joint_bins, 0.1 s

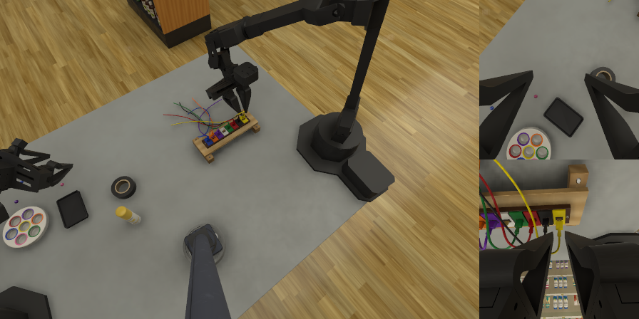R joints 34 12 110 15 88 -157, 261 -275 80, -55 -6 -84, 10 -99 0, 15. L joints 40 -11 128 13 30 157, 336 207 128, 35 -44 -83, -80 -60 -2, 66. Camera -107 -33 647, 38 -24 -90, -53 -85 0

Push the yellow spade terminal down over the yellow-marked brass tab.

128 128 128 128 128 128 28 128 128 128 128 128 128 255
